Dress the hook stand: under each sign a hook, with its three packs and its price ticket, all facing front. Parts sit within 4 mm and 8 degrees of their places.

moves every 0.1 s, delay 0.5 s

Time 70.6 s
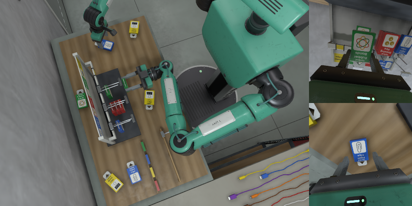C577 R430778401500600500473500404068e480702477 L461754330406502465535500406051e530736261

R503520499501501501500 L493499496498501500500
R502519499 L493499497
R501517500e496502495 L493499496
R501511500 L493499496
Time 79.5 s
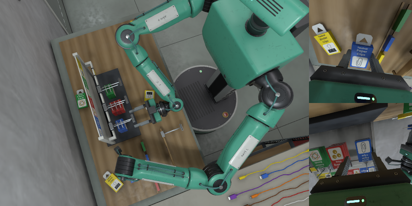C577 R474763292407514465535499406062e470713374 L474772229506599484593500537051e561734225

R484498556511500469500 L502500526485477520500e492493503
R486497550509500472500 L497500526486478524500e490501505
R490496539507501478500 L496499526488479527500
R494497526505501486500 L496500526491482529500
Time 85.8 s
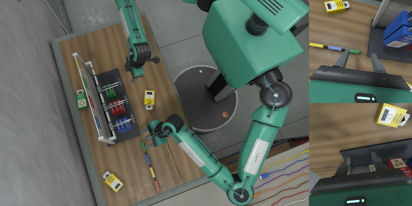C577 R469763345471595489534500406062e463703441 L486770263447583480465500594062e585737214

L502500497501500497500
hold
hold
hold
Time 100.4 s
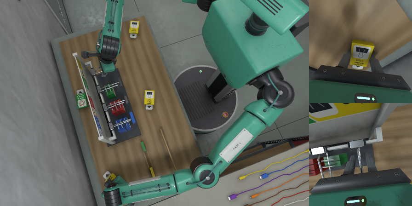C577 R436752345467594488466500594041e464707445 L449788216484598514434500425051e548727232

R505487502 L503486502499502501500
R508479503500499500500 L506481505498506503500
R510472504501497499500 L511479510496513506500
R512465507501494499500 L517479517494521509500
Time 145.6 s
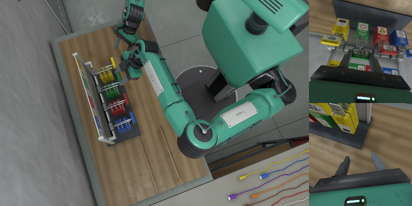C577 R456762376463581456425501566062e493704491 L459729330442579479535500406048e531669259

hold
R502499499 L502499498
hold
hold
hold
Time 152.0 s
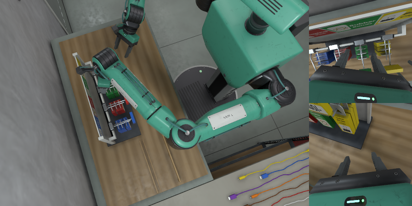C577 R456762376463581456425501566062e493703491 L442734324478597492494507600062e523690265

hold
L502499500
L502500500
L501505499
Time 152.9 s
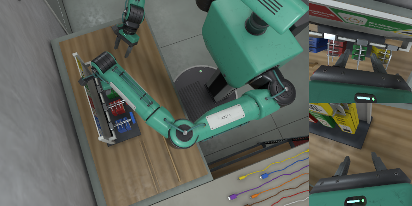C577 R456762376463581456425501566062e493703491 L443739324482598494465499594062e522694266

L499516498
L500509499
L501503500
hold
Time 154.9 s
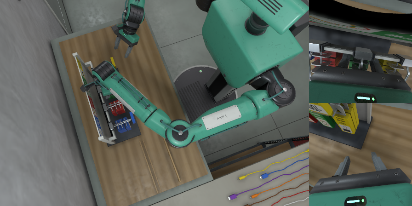C577 R456762376463581456425501566062e493703491 L439756323482598494465499594051e521704267

L502499499500500500500
hold
L502496500
L503491501e499494502
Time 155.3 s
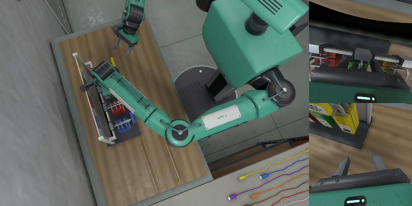C577 R456762376463581456425501566062e493703491 L439756323482598494465499594051e521704267

L504483501e500489501
L506474501e500485501
L508467501
L508462501
L509463499
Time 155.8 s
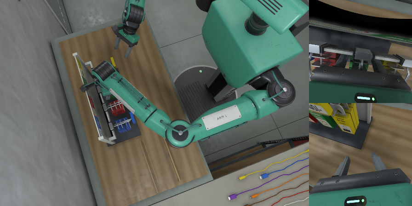C577 R456762376463581456425501566062e493703491 L439755322482598494465499594062e521704267

L510468494
L512476483
L516484471
L518493460e517496468
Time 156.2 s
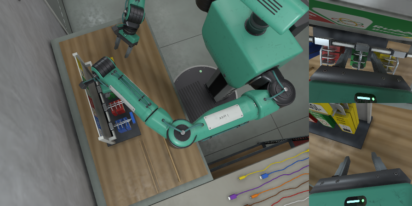C577 R456762376463581456425501566062e493703491 L441746323482598494465499594062e522697266

L519497454
L520499453
L520500452
L518502454
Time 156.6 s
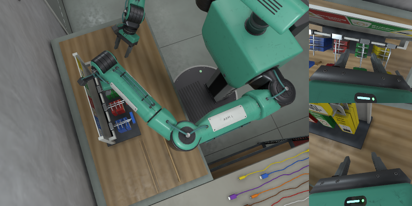C577 R456762376463581455425501566062e493703491 L445732320481598494465499594062e524691262

L516504459e522503474
L511509469
L506515480
L502518490
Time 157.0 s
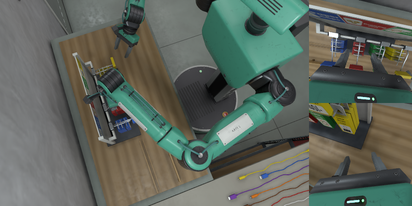C577 R456762375463581456425501566062e493703491 L452730302481598494465499594062e533691246

L500514496
L500508498
hold
hold
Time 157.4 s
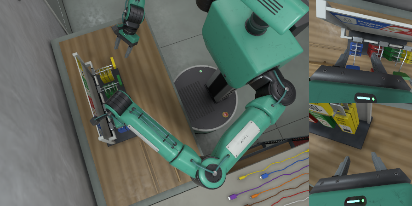C577 R456762376463581456425501566062e493703491 L458732284481598494465499594062e543693234

hold
L500506499
L498513499
L497522499
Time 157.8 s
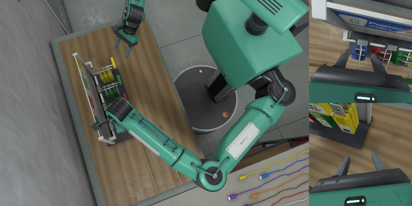C577 R456762376463581456425501566062e493703491 L458739281482598494465499594062e544696232

L496526498
L497527498
L497522498e496509503
L499516499
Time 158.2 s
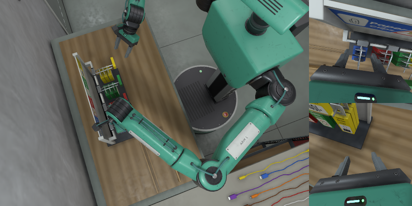C577 R456762376463581456425501566062e493703491 L458741281482598494465499594062e544697232

L500509499
L501504499
hold
hold
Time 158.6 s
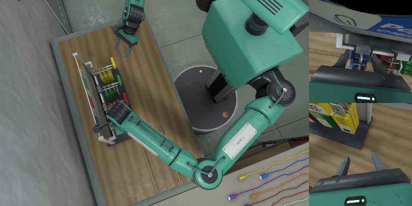C577 R456762376463581456425501566062e493703491 L456752281482598494465499594062e543703233

L501499500500500500486
hold
hold
hold
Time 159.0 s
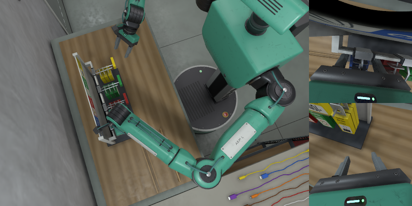C577 R456762376463581456425501566062e493703491 L455756280482598494465499594062e543705233

hold
L501498499500500500496
L500498499
hold
L500499499
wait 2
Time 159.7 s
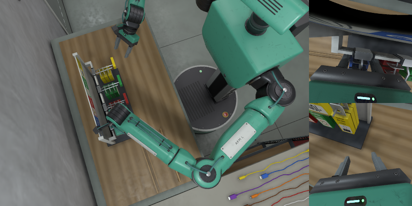C577 R456762376463581456425501566062e493703491 L455756280482598494465499594051e543705233

hold
L502500500500500500511
hold
L501499499
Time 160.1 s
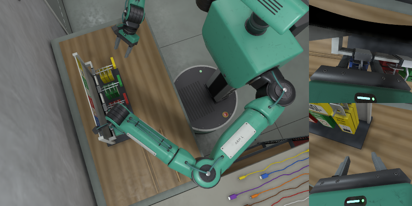C577 R456762376463581456425501566062e493703491 L454756280482598494465500594051e543704234

hold
L502495500
L503490501
L505480501
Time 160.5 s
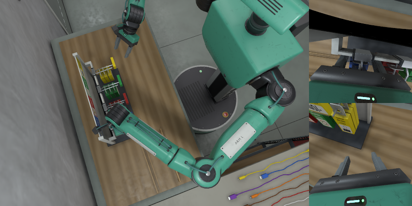C577 R456762376463581456425501566062e493703491 L454756280482598494465500594062e543704234

L507469501
L508461502
L509458502e503478499
L511459503
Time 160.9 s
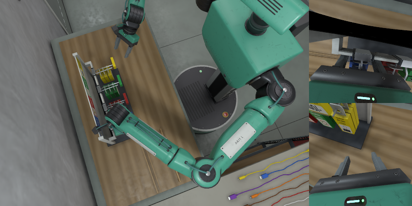C577 R456762376463581456425501566062e493703491 L454755280482598494465500594062e543704234

L514461504
L522468507
L532478511
L542488514e514492489
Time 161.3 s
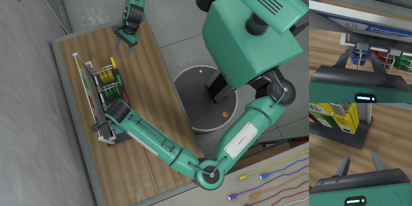C577 R456762376463581456425501566062e493703491 L457741281482598494465500594062e543699233

L549493517
L550495518
L549497518
L542498515
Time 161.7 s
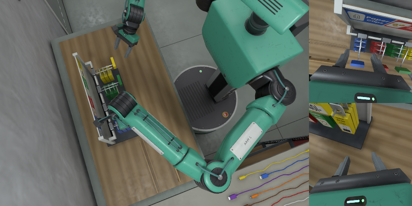C577 R456762376463581456425501566062e493703491 L464726284482598494465500594062e546691232

L529498510
L517499505
L508500502
hold
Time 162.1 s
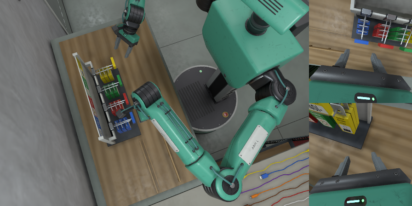C577 R456762376463581455425501566062e493703491 L484723291481598493465500594062e553688226

L501500500500500500500
hold
hold
hold
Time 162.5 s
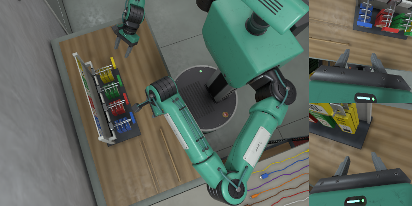C577 R456762376463581456425501566062e493703491 L495723295482598493465500594062e556688224

hold
hold
hold
hold
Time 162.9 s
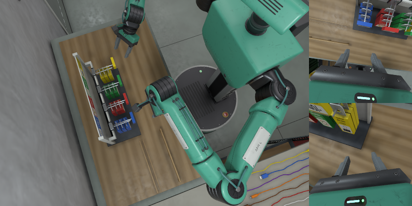C577 R456762376463581456425501566062e493703491 L495723295482598493465500594062e556688224

hold
hold
hold
hold
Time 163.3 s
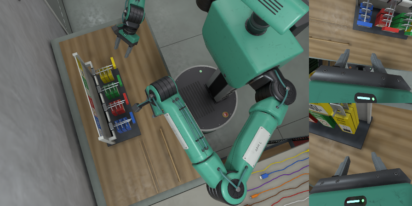C577 R456762376463581456425501566062e493703491 L495723295482598493465500594062e556688224

done
